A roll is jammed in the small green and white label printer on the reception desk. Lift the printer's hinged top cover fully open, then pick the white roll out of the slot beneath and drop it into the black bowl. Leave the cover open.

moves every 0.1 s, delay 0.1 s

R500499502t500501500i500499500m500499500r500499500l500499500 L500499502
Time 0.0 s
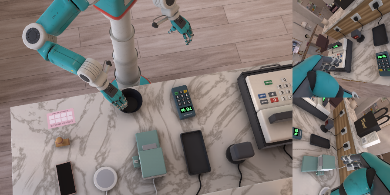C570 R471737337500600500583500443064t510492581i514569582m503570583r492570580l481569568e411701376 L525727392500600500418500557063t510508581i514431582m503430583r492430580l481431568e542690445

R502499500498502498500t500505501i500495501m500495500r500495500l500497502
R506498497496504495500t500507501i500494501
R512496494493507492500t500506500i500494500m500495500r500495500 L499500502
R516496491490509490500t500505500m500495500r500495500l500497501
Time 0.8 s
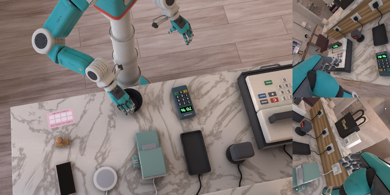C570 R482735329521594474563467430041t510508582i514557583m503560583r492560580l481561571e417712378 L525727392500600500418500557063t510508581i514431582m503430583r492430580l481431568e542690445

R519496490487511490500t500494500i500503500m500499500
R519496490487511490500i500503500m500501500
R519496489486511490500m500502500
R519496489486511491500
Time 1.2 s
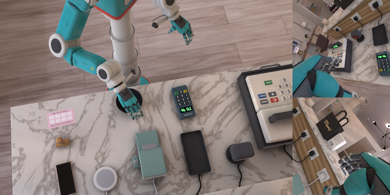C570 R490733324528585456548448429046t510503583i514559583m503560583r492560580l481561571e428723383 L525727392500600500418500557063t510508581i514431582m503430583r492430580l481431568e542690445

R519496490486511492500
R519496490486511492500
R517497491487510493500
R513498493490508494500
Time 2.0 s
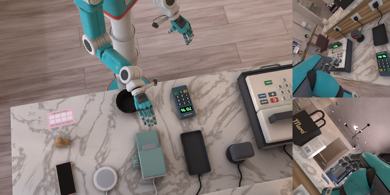C570 R500731317528567431525426438048t510502582i514560583m503560583r492560580l481561571e450732391 L525727392500600500418500557063t510508581i514431582m503430583r492430580l481431568e542690445

hold
hold
hold
R499498503
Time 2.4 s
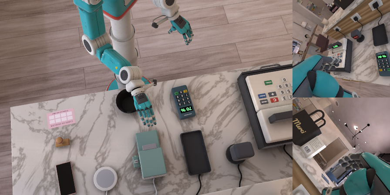C570 R500731317528567431525426438048t510502582i514560583m503560583r492560580l481561571e450732391 L525727392500600500418500557063t510508581i514431582m503430583r492430580l481431568e542690445

R499498504
hold
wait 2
R500500502 L500500502
R500503502e505504501 L500503502e499509501
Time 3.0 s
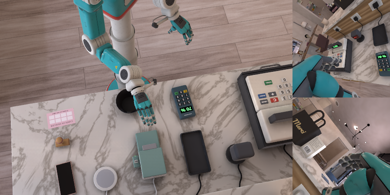C570 R500731317528567431525426438048t510502582i514560583m503560583r492560580l481561571e450732392 L525727392500600500418500557063t510508581i514431582m503430583r492430580l481431568e542690445

R499507502e506509502 L500508502e498519502
R499512502e506515501 L500513502e498525502
R500516502e506519501 L499517502e498528501
R500521502e506522501 L499521502e498531501
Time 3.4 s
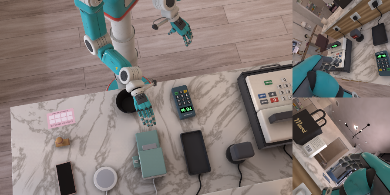C570 R500735317528567431525426438048t510502582i514560583m503560583r492560580l481561571e451737393 L525731392500600500418500557063t510508581i514431582m503430583r492430580l481431568e541699446

R499524501e507523502 L499525502e497533502
R499526501e507523503 L500527502e497534502
R500525502e506522502 L500525502e497532502
R500522502e505521501 L499522502e498528501
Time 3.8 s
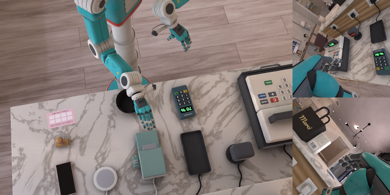C570 R500747317528567431525426438048t510502582i514560583m503560583r492560580l481561571e453747394 L525743392500600500418500557063t510508581i514431582m503430583r492430580l481431568e540713446

R499520502e504521500 L499521502e498526500
R499519502e503521499 L499520501e499525500
R500520502e503521500 L500521501e499526500
R500520502e504521499 L500520502e499526500
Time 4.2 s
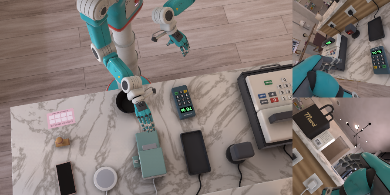C570 R500755317528567431525426438048t510502582i514560583m503560583r492560580l481561571e454756395 L525751392500600500418500557063t510508581i514431582m503430583r492430580l481431568e539724446

R500521502e504522500 L499521502e499526501
R499520502e503522499 L499520502e499526500
R499521501e503522499 L500521502e498527500
R499522501e504522500 L500522502e498527501
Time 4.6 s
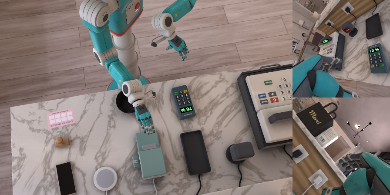C570 R500764317528567431525426438048t510502582i514560583m503560583r492560580l481561571e454765395 L525760392500600500418500557063t510508581i514431582m503430583r492430580l481431568e539735446

R500521502e504521500 L499522502e499526500
R500519502e503521499 L499520501e499525499
R499520502e503521499 L500520501e499525499
R499521501e503521500 L500521502e498526500
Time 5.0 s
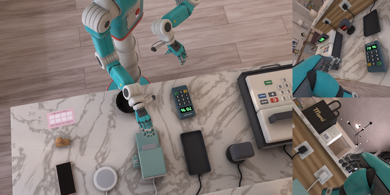C570 R500773317528567431525426438048t510502582i514560583m503560583r492560580l481561571e455774396 L525769392500600500418500557063t510508581i514431582m503430583r492430580l481431568e538746446

R500520502e503521499 L499520502e499525500
R500520502e504521500 L499521502e498526500
R499520502e504521500 L500521502e498526500
R499519501e503521499 L500520502e498526500
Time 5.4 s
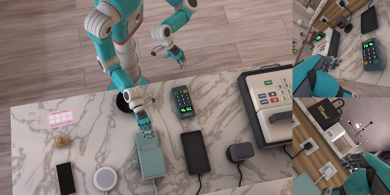C570 R500782317528567431525426438048t510502582i514560583m503560583r492560580l481561571e456783396 L525778392500600500418500557063t510508581i514431582m503430583r492430580l481431568e537757446

R500519501e503521499 L500520501e498525499
R500520501e503521499 L499520501e498526499
R499521502e504521500 L499521501e497527500
R499519502e504521500 L499520502e497527500
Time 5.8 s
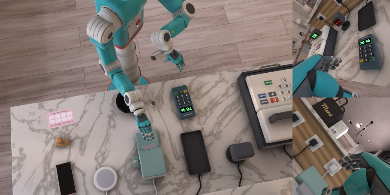C570 R500791317528567431525426438048t510502582i514560583m503560583r492560580l481561571e456792396 L525787392500600500418500557063t510508581i514431582m503430583r492430580l481431568e536768446

R500517502e503521499 L500517502e497526499
R500513501e503521497 L500514502e497525497
R499509501e503516498 L500510501e497520498
R499504501e503508499 L499505501e496513499
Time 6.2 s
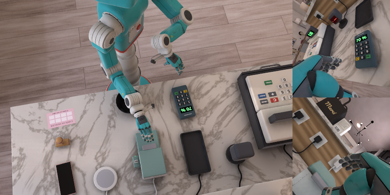C570 R500798317528567431525426438048t510502582i514560583m503560583r492560580l481561571e457801396 L525794392500600500418500557063t510508581i514431582m503430583r492430580l481431568e535779445

Le496506500
R500500502
hold
hold
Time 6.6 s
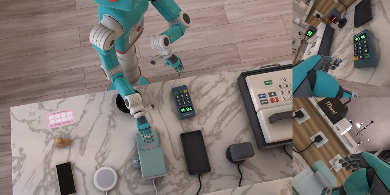C570 R500798317528567431525426438048t510502582i514560583m503560583r492560580l481561571e457801396 L525794392500600500418500557063t510508581i514431582m503430583r492430580l481431568e534780445

hold
R500506497
R501513491
R501518486
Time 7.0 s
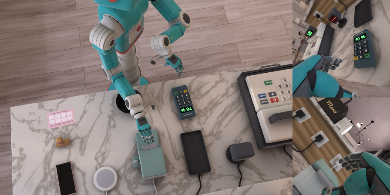C570 R500801315528567431525426438048t510502582i514560583m503560583r492560580l481561571e458801395 L525794392500600500418500557063t510508581i514431582m503430583r492430580l481431568e534780445

R502520482500501500500
R503515479
R503508478
R502495486
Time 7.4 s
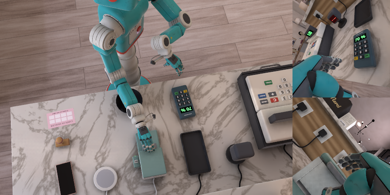C570 R502808306528567431525426438048t510502582i514560583m503560583r492560580l481561571e462798389 L525794392500600500418500557063t510508581i514431582m503430583r492430580l481431568e534780445

R501485496
R500478501
R499475501499500500500
R500472499
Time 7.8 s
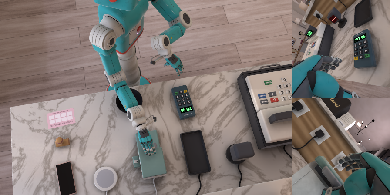C570 R502800305527567431525426438048t510502582i514560583m503560583r492560580l481561571e461798386 L525794392500600500418500557063t510508581i514431582m503430583r492430580l481431568e534780445

R500469497498500499500
R501465493497500499500
R502462489497500499500
R502463484497500499500
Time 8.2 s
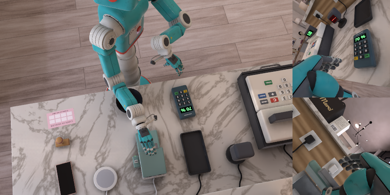C570 R503785300528564428524423441048t510502582i514560583m503560583r492560580l481561571e461795380 L525794392500600500418500557063t510508581i514431582m503430583r492430580l481431568e534780445

R503466479497500499500
R504470474497500499500
R505473470497500498500
R505478467496500499500
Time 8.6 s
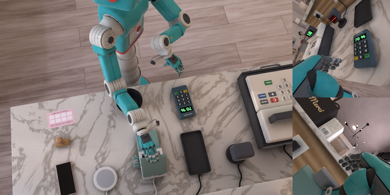C570 R505773288530560426522420444048t510502582i514560583m503560583r492560580l481561571e464787368 L525794392500600500418500557063t510508581i514431582m503430583r492430580l481431568e534780445

R505483466496500499500
R505489468497500499500
R504494471498500499500
R502497478498500499500
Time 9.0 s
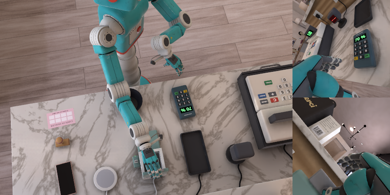C570 R507769275530557424521418447048t510502582i514560583m503560583r492560580l481561571e469773359 L525794392500600500418500557063t510508581i514431582m503430583r492430580l481431568e534780445

R501499486
R500499495
hold
hold
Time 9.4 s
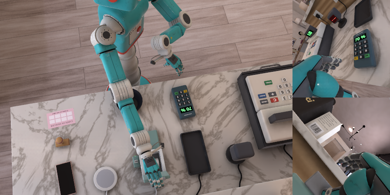C570 R508769271530556423521417448049t510501582i514560583m503560583r492560580l481561571e471763355 L525794392500600500418500557063t510508581i514431582m503430583r492430580l481431568e534780445

R499500503t500502500
hold
hold
Rt500502500
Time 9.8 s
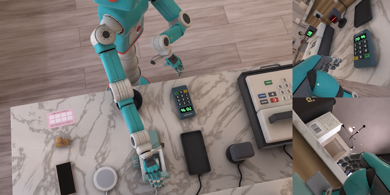C570 R508769271530556423521417448049t510501582i514560583m503560583r492560580l481561571e472763355 L525794392500600500418500557063t510508581i514431582m503430583r492430580l481431568e534780445

R498500506501500501500
R497501513505501502500t500503500
R496502520509502503500
R496503526513503504500t501500500
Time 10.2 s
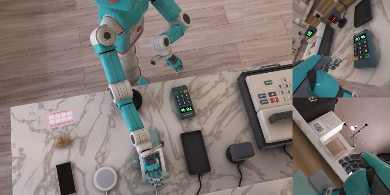C570 R507771275527565428523424440047t510503582i514560583m503560583r492560580l481561571e469771358 L525794392500600500418500557063t510508581i514431582m503430583r492430580l481431568e534780445

R496505528515503505500t500499500
R496507527516504505500
R497511524516504505500t500499500
R498516520516504505500
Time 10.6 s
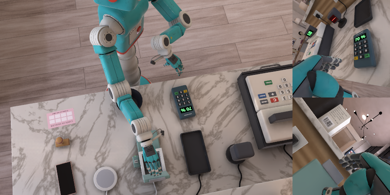C570 R506774285519579442524439425048t510502582i514560583m503560583r492560580l481561571e469777362 L525794392500600500418500557063t510508581i514431582m503430583r492430580l481431568e534780445

R499521516515504505500
R500526513515505504500
R500529511516505504500
R501531509516505504500
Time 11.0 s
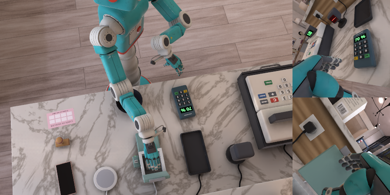C570 R506786290510591460522459411048t510502582i514560583m503560583r492560580l481561571e471779363 L525794392500600500418500557063t510508581i514431582m503430583r492430580l481431568e534780445

R500528508514505504500
R500522507511504503500
R500514506507503502500
R500506504
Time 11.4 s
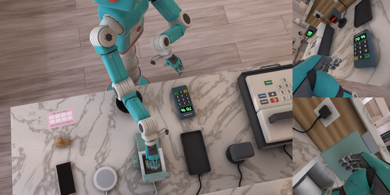C570 R506796293504597475518475405048t510502582i514560583m503560583r492560580l481561571e473777364 L525794392500600500418500557063t510508581i514431582m503430583r492430580l481431568e534780445

R499501502501500500500
R499499502
hold
R499500502
R500506502
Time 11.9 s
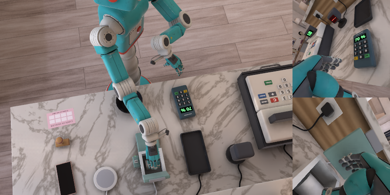C570 R506796293504597476518476405048t510502582i514560583m503560583r492560580l481561571e473777364 L525794392500600500418500557063t510508581i514431582m503430583r492430580l481431568e534780445

R500514501
R501521501
R501524501
R500523501
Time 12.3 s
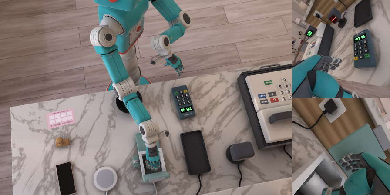C570 R506803292504597476518476405048t510502582i514560583m503560583r492560580l481561571e473778364 L525794392500600500418500557063t510508581i514431582m503430583r492430580l481431568e534780445

R499522502
R499521502
R499520503
R499516503
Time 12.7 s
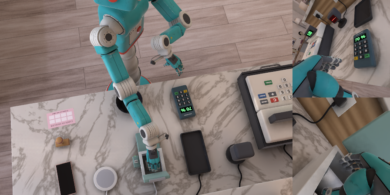C570 R507813292504597476518476405048t510502582i514560583m503560583r492560580l481561571e474776363 L525794392500600500418500557063t510508581i514431582m503430583r492430580l481431568e534780445

R499511503
R498505503
hold
hold
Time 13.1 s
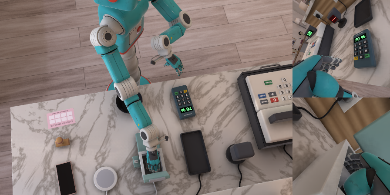C570 R507818292504597476518476405048t510502582i514560583m503560583r492560580l481561571e475774362 L525794392500600500418500557063t510508581i514431582m503430583r492430580l481431568e534780445

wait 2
Rt500506500i500494500m500494500r500494500l501494501
Rt500512500i500488500m500488500r500488500l501487501
Rt500512500i500488500m500488500r500488500
Rt500503500i500499500m500500499r500496500l500497500
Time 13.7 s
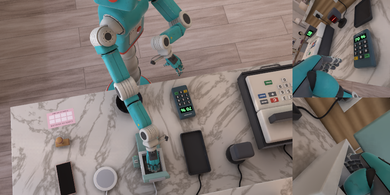C570 R507818292504597476518476405035t510508582i514553583m503552583r492552580l482551572e475774362 L525794392500600500418500557063t510508581i514431582m503430583r492430580l481431568e534780445

R499498504t501513498i500497499m500502499
Rt501522495i500493498m500499499r500499500
Rt501522495i500490498m500496499r500497499
Rt500522495i500486498m500492499l500497500
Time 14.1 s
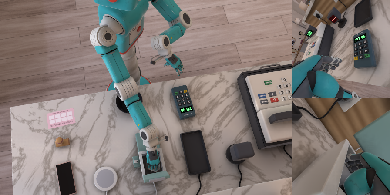C570 R507818292504597476518476405034t511510582i514554583m502554582r491552581l482551572e475774362 L525794392500600500418500557063t510508581i514431582m503430583r492430580l481431568e534780445

Ri500485498
Rt500522494
Ri499487498m500494499l500500499
hold
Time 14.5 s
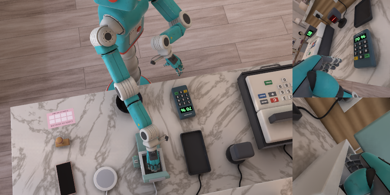C570 R507818292504597476518476405033t511509582i514553583m502552583r491551580l482550572e475774362 L525794392500600500418500557063t510508581i514431582m503430583r492430580l481431568e534780445

hold
R498487504t499523494r501497500l500498501
R498476504
R498466505
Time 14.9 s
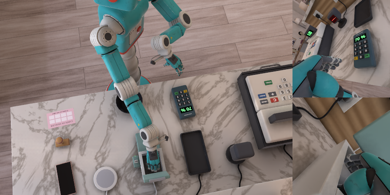C570 R507815292504597476518476405033t511509582i513553583m502552583r492551580l482550572e474777364 L525794392500600500418500557063t510508581i514431582m503430583r492430580l481431568e534780445

R498460505
R496458510500497500500l501500500
R494461516500493500500
R491473524500487500500
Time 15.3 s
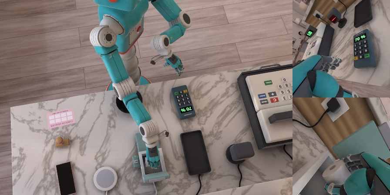C570 R506799294505597477520476405033t510510582i513553583m502552583r492552581l482550572e472780365 L525794392500600500418500557063t510508581i514431582m503430583r492430580l481431568e534780445

R488486530500483500500m501494498l500501500e476519508
R487495533499481500500
R487499533499480500500
R487500532500480499500
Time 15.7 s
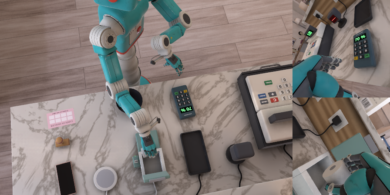C570 R501794306510597478543476413033t510510582i513553583m503552582r492552581l482551572e461789370 L525794392500600500418500557063t510508581i514431582m503430583r492430580l481431568e534780445

R487500532500480499500
R487500532500481500500
R487500532500481500500
R487500532500481499500
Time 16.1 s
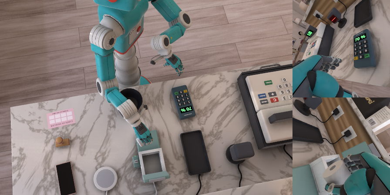C570 R496795319516597481565475428033t510510582i513553583m503553582r492552581l482552572e450793375 L525794392500600500418500557063t510508581i514431582m503430583r492430580l481431568e534780445

R487500532500480499500
R488500532500481500500
R488500532500481500500
R487500532500481500500
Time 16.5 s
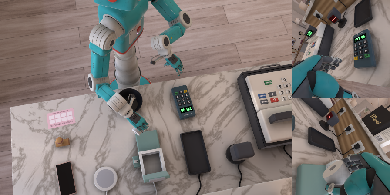C570 R490795334522597487584475452033t510510582i513553583m503553582r492552581l482552572e441794380 L525794392500600500418500557063t510508581i514431582m503430583r492430580l481431568e534780445

R487500532500481500500
R487500532501481500500
R488500532501480499500e488501513
R487501533500480499500e489501514
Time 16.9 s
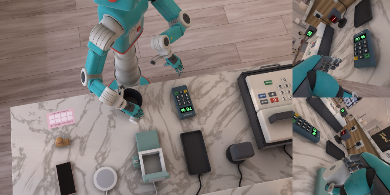C570 R486795345524597493593475474033t510510582i513553583m503553582r492552581l482552572e433795386 L525794392500600500418500557063t510508581i514431582m503430583r492430580l481431568e534780445

R487503533500481500500e488500517
R486513535500485500500e488501526
R487521535500490500500e489502536
R489523529500495500500
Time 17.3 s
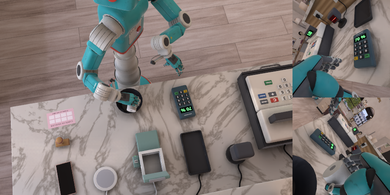C570 R480799359526597499597474498033t510510582i513553583m503553582r492552581l482552572e428795398 L525794392500600500418500557063t510508581i514431582m503430583r492430580l481431568e534780445

R492519520e492497526
R496512511e494497513
Re498498503
hold
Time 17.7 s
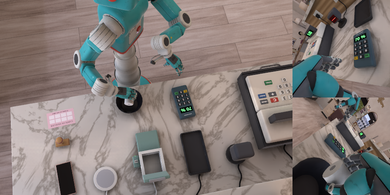C570 R478806366526597500597474500033t510510582i513553583m503553582r492552581l482552572e426794405 L525794392500600500418500557063t510508581i514431582m503430583r492430580l481431568e534780445

hold
hold
R499505502e496498499
R499512502500499500500e491495500
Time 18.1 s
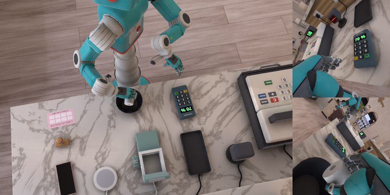C570 R478807366526597500597474500033t510510582i513553583m503553582r492552581l482552572e425794406 L525794392500600500418500557063t510508581i514431582m503430583r492430580l481431568e534780445

R499519502e490494501
R499523502e492494502
R498525502
R498524502
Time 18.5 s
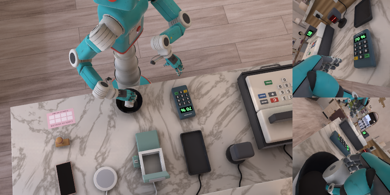C570 R477817366526597500597474501033t510510582i513553583m503553582r492552581l482552572e422792407 L525794392500600500418500557063t510508581i514431582m503430583r492430580l481431568e534780445

R499520502
R499514502e499500500
R499507502e497499498
hold
